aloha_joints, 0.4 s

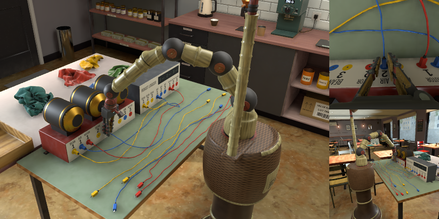R joints -27 36 30 67 -7 37 28, 689 321 68, 17 1 -98, -8 100 0, 24. Torso joints 307. Base. Camera -507 1333 1135, 53 -68 -51, -78 -62 1
[-0.479, 0.629, 0.532, 1.174, -0.114, 0.642, 0.481, 0.18, 0.307, 0.000, 0.000, 0.000]

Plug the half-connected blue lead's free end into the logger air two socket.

[-0.478, 0.529, 0.552, 1.256, -0.127, 0.644, 0.540, 0.18, 0.307, 0.000, 0.000, 0.000]
